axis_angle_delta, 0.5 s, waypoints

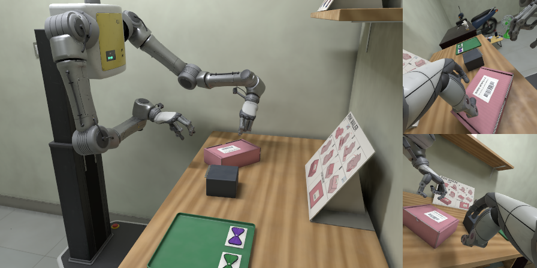R 428 -2 952, 61 3 -79, 71 -46 54, 53, tips 13 16 134, 26 85 135, 7 86 135, -11 43 71. L 648 97 937, -24 -8 -97, -10 99 -5, 27, tips 15 -21 122, 17 -80 124, 7 -47 80, -11 -43 71. Base. Camera 764 -1250 1430, -20 92 -35, 98 21 -1

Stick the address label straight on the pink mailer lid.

right gripper: 5.3; thumb: 0.0 0.0 0.0; index: 0.0 0.0 0.0; middle: 0.0 0.0 0.0; ring: 0.0 0.0 0.0
left position: -0.2 -3.8 -3.5; rotation: 0.04 -0.96 0.28 0.2; gripper: 1.2; thumb: 0.2 -1.0 0.0; index: 0.1 0.8 0.0; middle: 0.0 0.0 0.0; ring: 0.0 0.0 0.0
base: 0.0 0.0 0.0
